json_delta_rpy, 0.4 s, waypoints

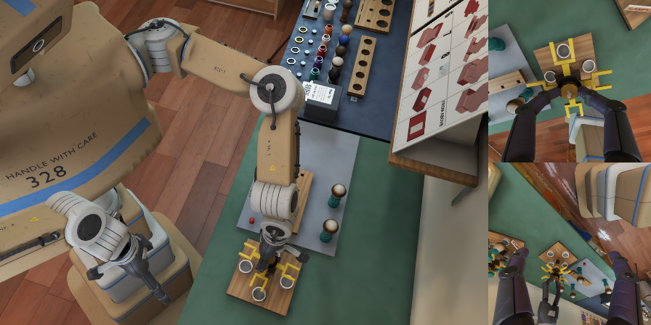R 325 1 273, 6 21 -98, -97 25 0, 126, tips 0 -74 146, 0 74 147. L 450 243 157, -1 -1 -100, 25 -97 1, 25, tips 0 21 146, 0 -21 146. Base. Camera 661 -63 1151, -39 38 -84, 66 75 2

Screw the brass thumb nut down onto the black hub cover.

{"right": {"position": {"x": -0.1, "y": 0.0, "z": 0.0}, "thumb": {"thumb_x": 0.0, "thumb_y": 0.1, "thumb_z": 0.0}, "index": {"index_x": 0.0, "index_y": -0.1, "index_z": 0.0}}, "left": {"position": {"x": -1.7, "y": 1.0, "z": 21.8}, "rotation": {"roll": 0.0, "pitch": 0.0, "yaw": -0.4}, "grip": 0.30, "thumb": {"thumb_x": 0.0, "thumb_y": 7.1, "thumb_z": -1.0}, "index": {"index_x": 0.0, "index_y": -5.9, "index_z": -0.6}}, "base": {"forward": 0.2, "left": 0.1, "turn_left": 0.0}}
